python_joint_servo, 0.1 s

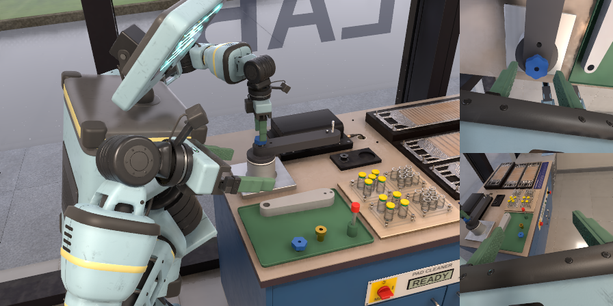R joints 123 133 -21 143 -43 81 21, 136 -365 449, 90 10 -42, 13 -99 4, 110. L joints 113 39 -91 108 98 -92 -127, 438 159 180, 0 0 -100, -28 -96 0, 58. Torso joints 489. Base. Camera -124 -922 860, 33 78 -52, 91 -42 -5
right.servo_j([2.154, 2.317, -0.366, 2.503, -0.750, 1.409, 0.363])
right.gripper.move(0.110)
left.servo_j([1.976, 0.672, -1.586, 1.887, 1.709, -1.613, -2.210])
left.gripper.move(0.058)
torso.move(0.489)
base.move(0.000, 0.000, 0.000)

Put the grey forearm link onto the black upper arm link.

left.servo_j([2.017, 0.664, -1.548, 1.863, 1.759, -1.666, -2.217])
